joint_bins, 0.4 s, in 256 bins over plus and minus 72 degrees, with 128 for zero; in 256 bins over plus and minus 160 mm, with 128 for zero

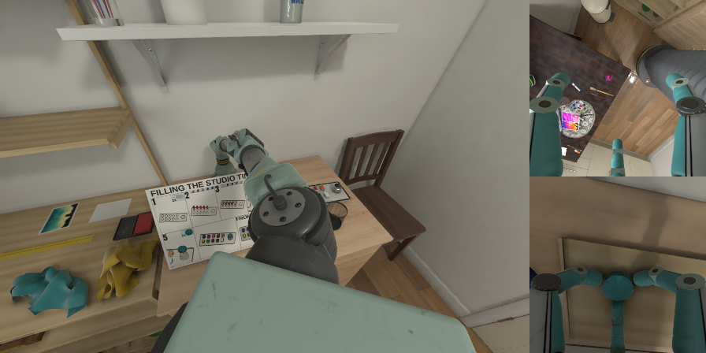R joints 68 60 -114 32 -76 68 -65, 420 -689 11, 2 -2 -100, -98 -20 -1, 47, tips 0 -32 133, 27 16 133, -27 16 133. L joints -11 141 10 101 -68 92 -103, 398 389 466, 0 0 -100, 0 -100 0, 142, tips 0 82 147, 71 -41 147, -71 -41 147. Torso joints 441. Base. Head -74 42. Camera 47 -82 684, 20 -71 -67, -96 -27 0

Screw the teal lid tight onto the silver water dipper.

128 128 128 128 128 128 128 59 128 135 128 123 124 128 133 125 128 128 128 128 128 128 128 128 255 128 128 128 128 128 128 128 128 128 128 128 128 128 128 128
